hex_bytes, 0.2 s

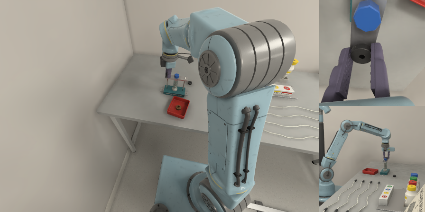R 47 364 477, 0 100 0, 20 0 -98, 24. Camera 490, 0 79 61, 100 0 0

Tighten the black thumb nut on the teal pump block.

7CC7F38017F57FED0DC6A
